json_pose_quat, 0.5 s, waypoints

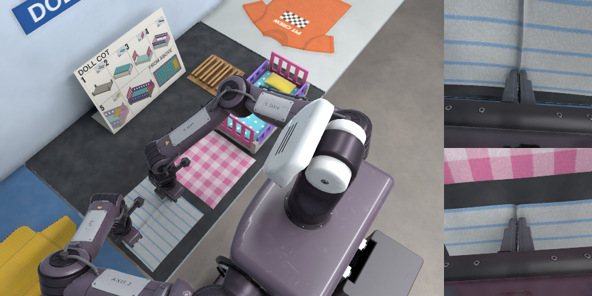R 478 -27 13, 0 0 -100, -100 3 0, 2. L 487 165 13, 0 0 -100, -100 4 0, 2. Base. Camera 33 268 1203, 31 -41 -86, -79 -61 0
{"right": {"position": [0.478, -0.027, 0.013], "rotation": [0.001, 0.696, -0.718, -0.001], "gripper": 0.002}, "left": {"position": [0.487, 0.165, 0.013], "rotation": [0.002, 0.694, -0.720, 0.001], "gripper": 0.002}, "base": [0.000, 0.000, 0.000]}

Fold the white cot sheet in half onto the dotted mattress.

{"right": {"position": [0.479, -0.026, 0.043], "rotation": [0.000, 0.696, -0.718, -0.002], "gripper": 0.005}, "left": {"position": [0.487, 0.168, 0.042], "rotation": [0.001, 0.695, -0.719, -0.003], "gripper": 0.000}, "base": [0.000, 0.000, 0.001]}
